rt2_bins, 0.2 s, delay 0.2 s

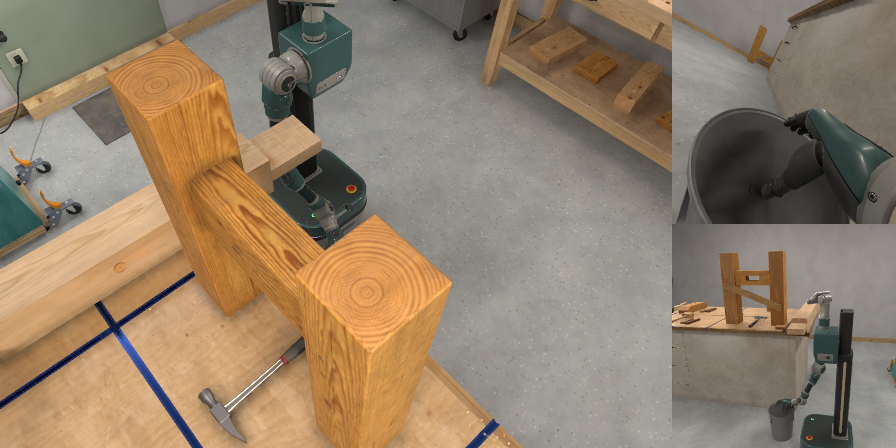R 406 -154 271, 48 0 -88, 82 -35 44, 96, tips 15 -10 124, 21 105 125, 4 105 125, -13 105 122, -27 100 104. Camera 1265 -947 2204, -44 37 -82, 66 75 -1

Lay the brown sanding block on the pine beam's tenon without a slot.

0 126 134 159 123 126 121 26 128 130 129 128 128 129 128 128 128 128 126 128 128 128 128
